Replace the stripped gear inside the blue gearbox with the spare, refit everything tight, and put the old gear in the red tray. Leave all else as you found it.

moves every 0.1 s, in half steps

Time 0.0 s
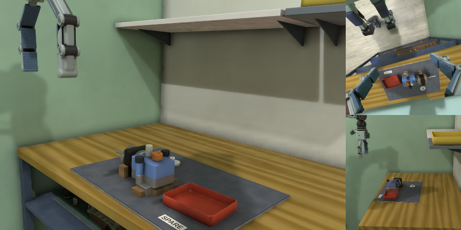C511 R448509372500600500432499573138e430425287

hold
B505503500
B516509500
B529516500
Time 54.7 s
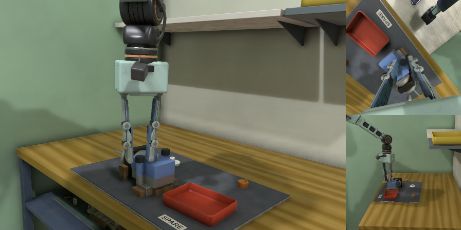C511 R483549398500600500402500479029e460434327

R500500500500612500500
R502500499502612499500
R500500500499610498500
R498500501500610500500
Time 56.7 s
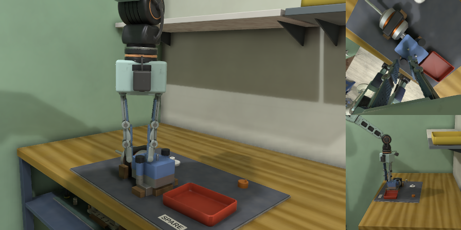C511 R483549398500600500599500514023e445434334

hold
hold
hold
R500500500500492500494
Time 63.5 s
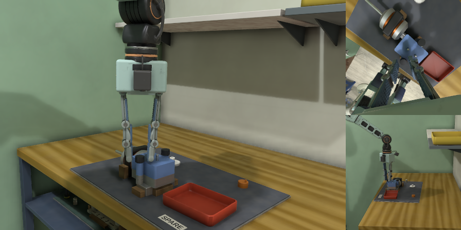C511 R483549398499600500599501514029e446434333

R500500500499500498483
hold
hold
hold
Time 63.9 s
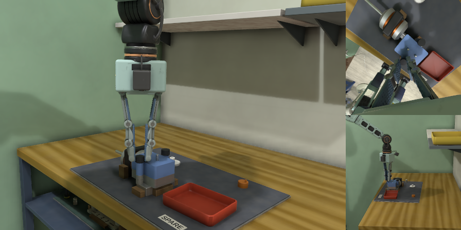C511 R483548398500600500599500514018e446434334

hold
hold
R500502500501474502494
R500504500501430502500
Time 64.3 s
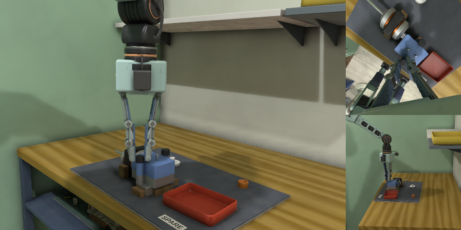C511 R483548398500600500598500521017e446434333

R500504500500400500500
R500504500498390501500
R500504500498388501500
R500504500498386501500
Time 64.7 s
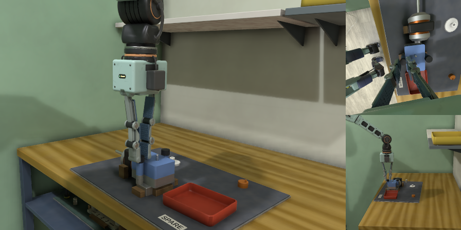C511 R483548398500600500555500584017e449433332

R500504500498386501500
R499504498498386501500
R499504498498388501500
R499504498498388501500
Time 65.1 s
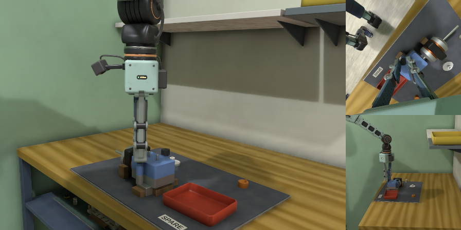C511 R483548398501600500475500597017e453433330

R499504498498386501500
R499504498498386501500
R499504498498388501500
R499504498498388501500
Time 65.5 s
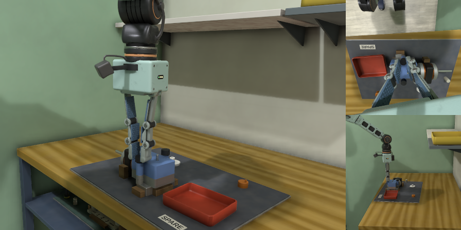C511 R483548398500600501411500546017e456433328

R499504498497388500500
R499504498497388500500
R499504498498388501500
R499504498498386501500
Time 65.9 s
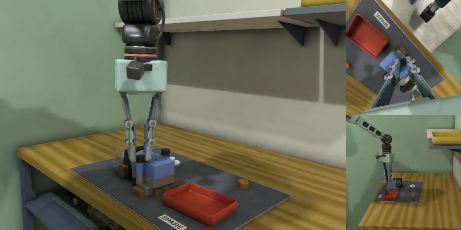C511 R483548398500600500406500466017e460434326

R499504498498386501500
R499504498498390501500
R499504498498388501500
R499504498498388501500
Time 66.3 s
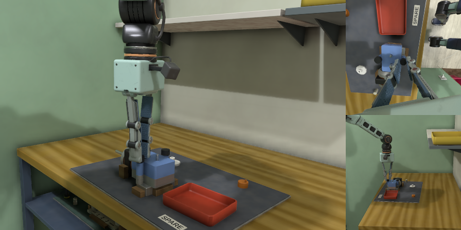C511 R483548398500600500453500412017e465435324

R499504498498386501500
R499504498498386501500
R499504498498390501500e538514488
R499504498498388501500
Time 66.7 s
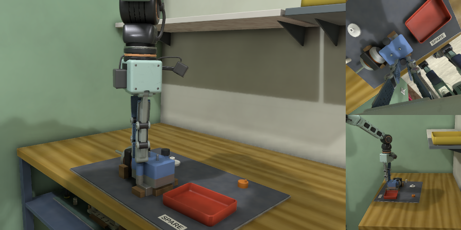C511 R483548398500600500535500406017e471437322

R500504500498414501500
R500504500498456501500
hold
hold
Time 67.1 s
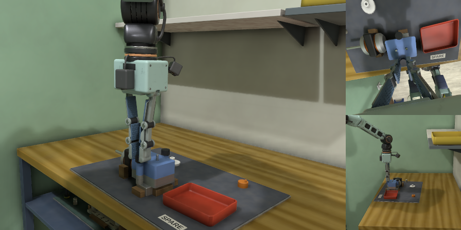C511 R483548398500600500575500434017e474438321

R500504500500500500512
hold
hold
hold
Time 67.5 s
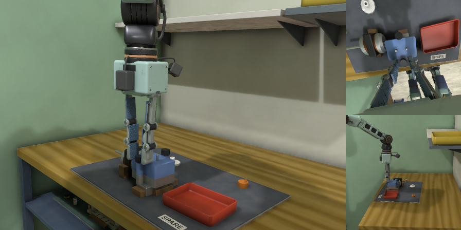C511 R483549398500600500575500434029e475439321

R499500498500508500500
R500500500500546500500
R500498500500586500500
R498498501500606500500
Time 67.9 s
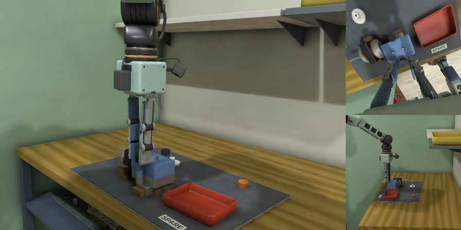C511 R483549398500600500549500413029e472437322

R500500500500610500500
R501500502500612500500
R500500500499612498500
R500500500499612498500
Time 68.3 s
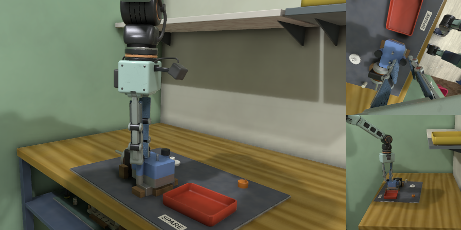C511 R483549398500600500479500402029e466436324

R500500500500610500500
R500500500500610500500
R500500500500612500500
R500498500500610497500
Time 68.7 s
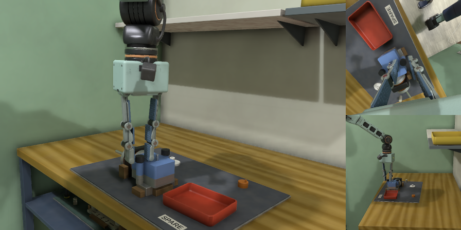C511 R483549398499600500408499460029e461434326

R502498499499610498500
R500500500500612500500
R500502500500610500500
R500500500500612500500
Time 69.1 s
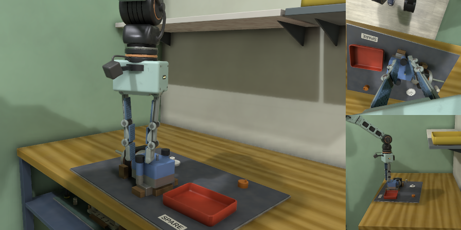C511 R483549398500600500405500530029e457434328

R500500500500612500500
R500500500499610498500
R500500500499612498500
R500500500502610499500
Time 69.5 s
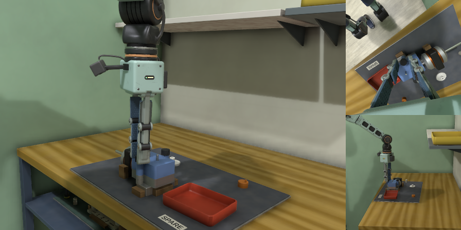C511 R483549398500600499459500591029e453434330

R500500500502612499500
R500498500500610500500
R500500500499612498500
R500500500499612498500
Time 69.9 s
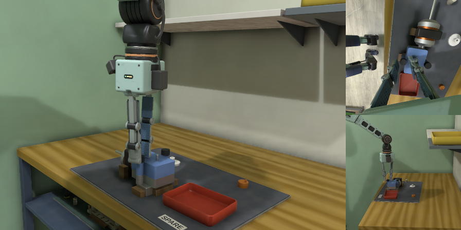C511 R483549398500600500549500587029e449434332

R500500500502612499500
R500500500502612499500
R500500500500600500500
R500500500500562500500
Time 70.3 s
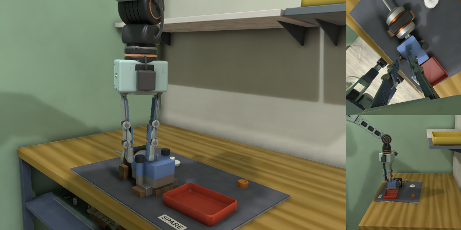C511 R483549398500600500597500525029e446434333

R500500500500524500500
hold
R500500500500500500483
hold
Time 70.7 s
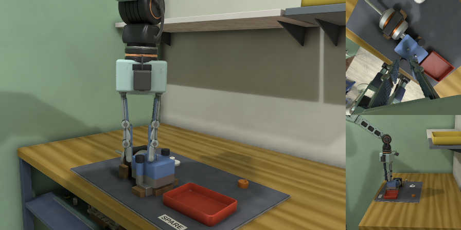C511 R483549398500600500599500514028e445434334

hold
hold
hold
R500500500500498500494
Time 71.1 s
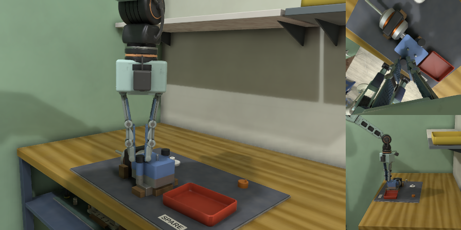C511 R483549398500600500599500514017e445434334

R500500500500492500500
R500502500500454500500
R500502500500412500500
R500502500500394500500
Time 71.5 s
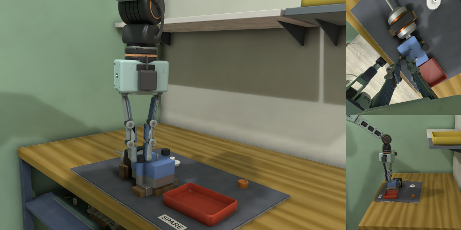C511 R483549398500600500589500546017e447434333

R500502500500390500500
R500502500500390500500
R500502500498388501500
R500502500498388501500
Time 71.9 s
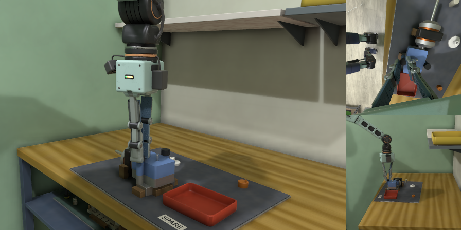C511 R484548398500600500536500593017e450433331

R499502498498388501500
R499502498498388501500
R499502498498390501500
R499502498498390501500
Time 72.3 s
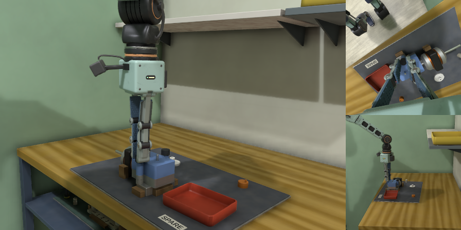C511 R483548398500600500445500584017e453433329

R499502498498390501500
R499502498498390501500
R499502498498388501500e526504490
R499502498498388501500
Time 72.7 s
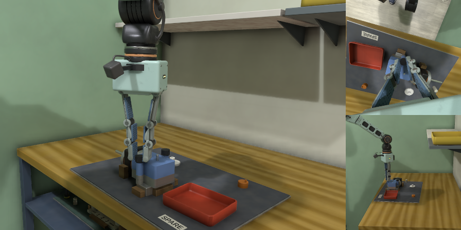C511 R483548398500600500401500516017e458434327

R500502497498388501500
R500502497498388501500
R500502497498388501500
R500502497498390501500
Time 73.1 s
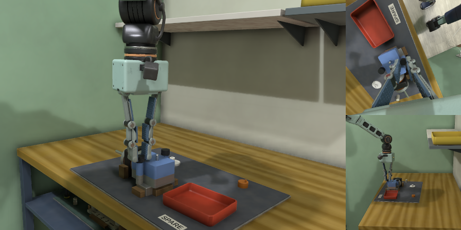C511 R483548398500600500422500437017e462435325

R500502497498390501500
R500502500500390500500
R500502500500390500500
R500502500500390500500
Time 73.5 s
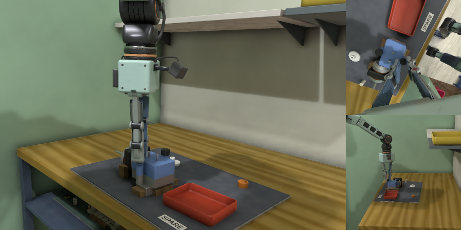C511 R483548398500600500494500400017e467436323

R500502500500390500500
R500502500498388501500
R500502500498396501500
R501502502501438502500
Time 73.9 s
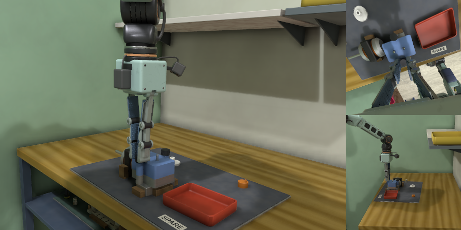C511 R483548398500600499568500427017e473438321

R500502500501478502500
hold
hold
R500502500499500498512
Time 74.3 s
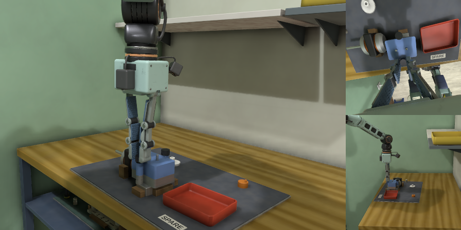C511 R483548398500600500575500434017e474438321

hold
hold
hold
hold
hold
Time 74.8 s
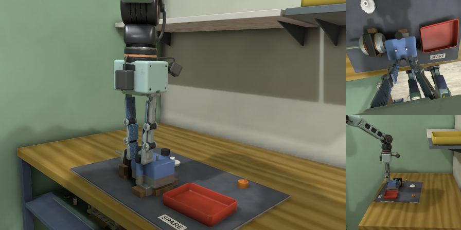C511 R483549398500600500575500434029e474438321

R500498500500526500500
R500496500500554500500
R498494501500574500500
R498496501500588500500
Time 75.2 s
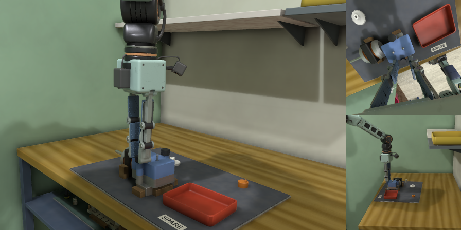C511 R483548398500600500549500413030e471437322

R500496500500596500500
R500496500502594499500
R500496500502596499500
R500494500500592500500
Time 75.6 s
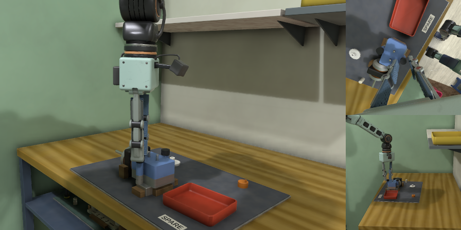C511 R483547398500600500479500402029e465435323

R503482500500570500500
R508474501500546500500
R531484502500534500500
R553500506498534501540
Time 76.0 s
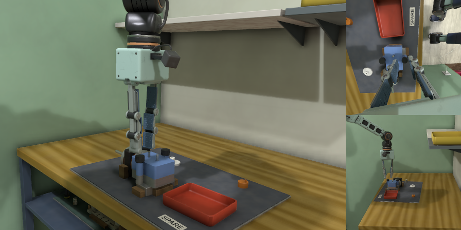C511 R486543398500600501442501419030e463434323

R552510508498534501540
R534510505499530498540
R514504501500518497534
hold
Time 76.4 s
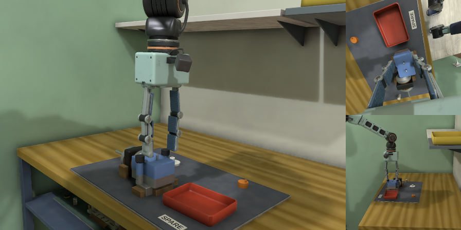C511 R494545400500600500426500433062e466437326

R500500500
R500500500500500500500
hold
hold
R500514500
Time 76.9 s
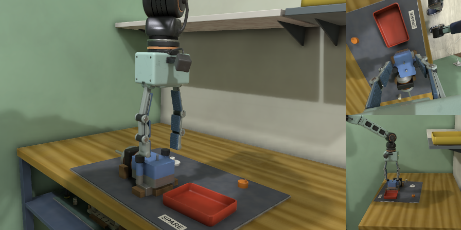C511 R494545400500600500426500433070e466436326

R500530500
R498536501
R498532501
R500522500
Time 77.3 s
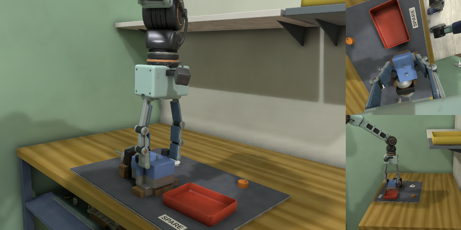C511 R494551400500600500426500433070e468438328

R500514500
R500506500
R500504500
hold
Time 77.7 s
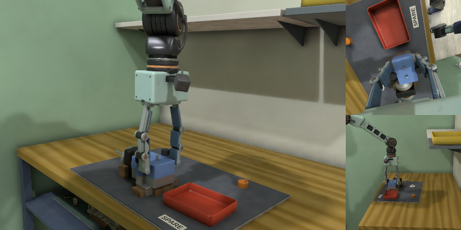C511 R494553400500600500426500433070e469439329

hold
R500500500500500500478
hold
hold
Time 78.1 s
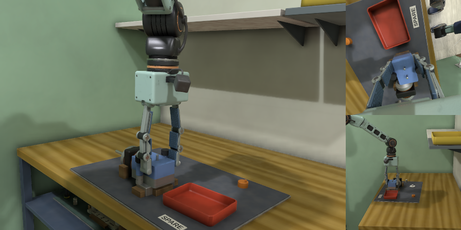C511 R494554400500600500426500433057e469439329

hold
hold
hold
R500500500500500500492
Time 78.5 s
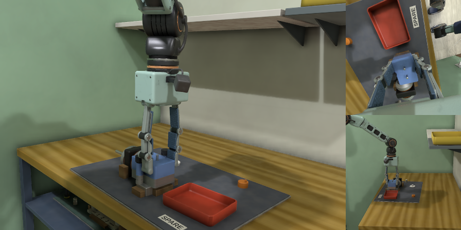C511 R494554400500600500426500433055e469439329

hold
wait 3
R500496500
R500490500
R500486500
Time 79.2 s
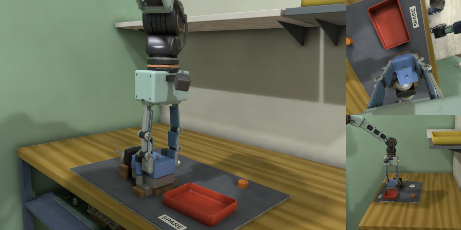C511 R494553400500600500426500433055e468439328

R500486500
hold
hold
R500500500
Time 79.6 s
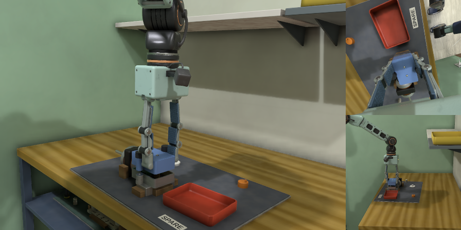C511 R494551400500600500426500433055e468438328

hold
R500496500
R500486500
R500472500
R500452500
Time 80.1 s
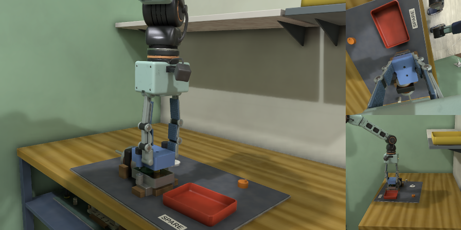C511 R494548400500600500426500433055e467437327

R501438502
R512444511
R527462524
R548486543
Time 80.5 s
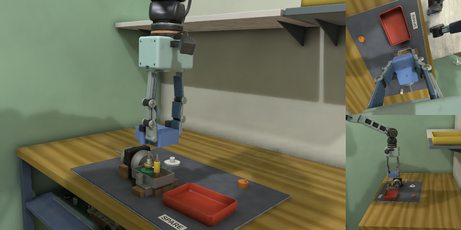C511 R497537402500600500426500433055e466436326

R564506555
R571528560
R567542558
R561558551
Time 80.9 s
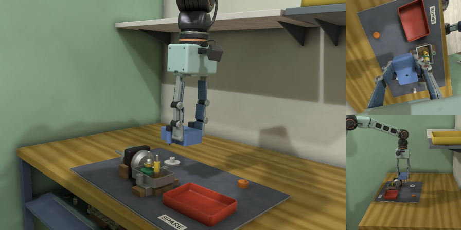C511 R509540413499600499426499433055e477449338

R547572541
R531578526
R515572514
R505550506
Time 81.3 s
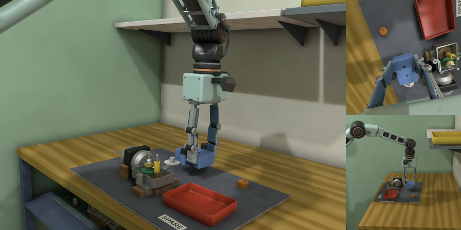C511 R518557421499600499426499433055e483460345

R501534502
R500520500
R500514500
R499512498
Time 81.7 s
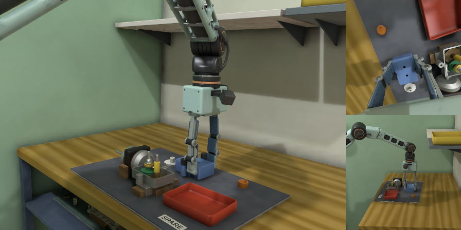C511 R518562421500600500426500433055e484461347

R499510498
hold
hold
R500504500500500500510
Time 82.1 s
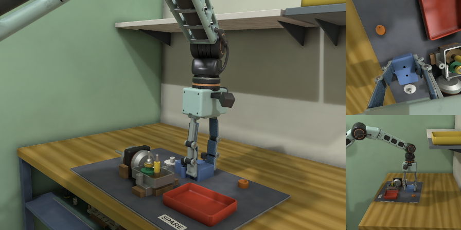C511 R518563421500600500426500433055e484462347

R500504500500500500509
hold
hold
hold
hold
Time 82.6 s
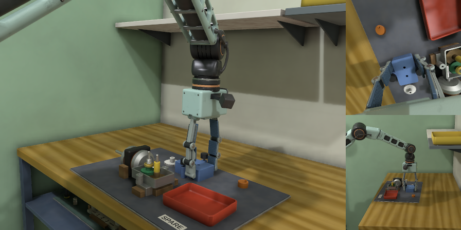C511 R518564421500600500426500433064e484462347

R500486500
R500472500
R500454500
R497442500
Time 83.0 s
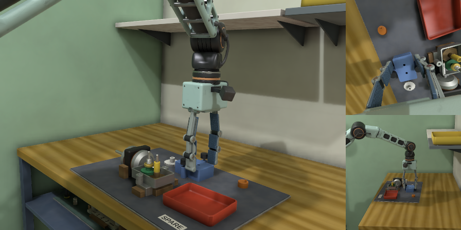C511 R518558421500600500426500433064e483460346

R485438495
R467446484500500500466
R442458474
R423466467e464444459
